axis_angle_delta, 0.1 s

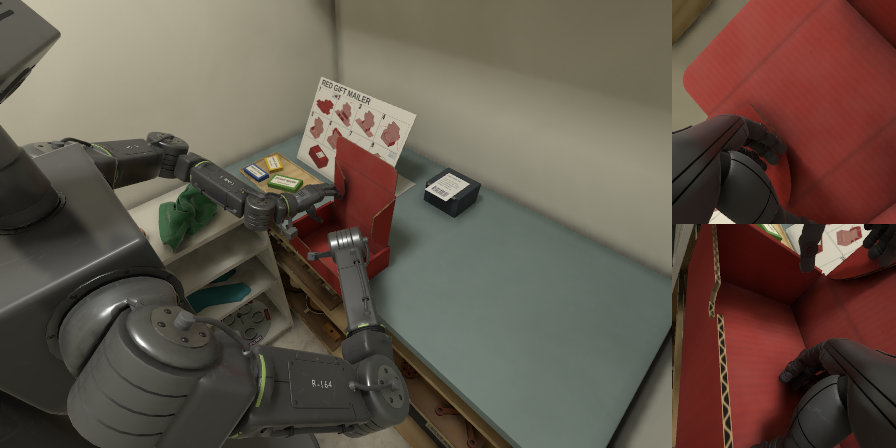R 496 1 794, 1 0 -100, 72 70 1, 60, tips 13 2 104, 17 74 105, 3 76 105, -11 77 102, -23 77 91. L 534 101 897, 58 -5 -82, -81 7 -58, 64, tips 13 -2 105, 17 -81 105, 4 -77 105, -11 -77 102, -23 -78 91. Base. Camera 124 -425 1488, 45 55 -70, 74 -67 -6

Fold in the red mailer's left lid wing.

right position: 0.0 0.0 -0.7; rotation: -0.23 0.44 -0.87 1.2; gripper: 6.6; thumb: 0.0 -0.1 0.0; index: 0.0 0.6 0.0; middle: 0.0 0.2 0.0; ring: 0.0 0.2 0.0; little: 0.0 0.3 -0.1
left position: -5.1 0.5 0.5; rotation: 0.11 0.99 -0.09 5.5; gripper: 6.5; thumb: 0.0 0.0 0.0; index: 0.0 -0.2 0.0; middle: -0.1 0.0 0.0; ring: 0.0 0.0 0.0; little: 0.0 0.0 0.0
base: 0.0 0.0 0.0
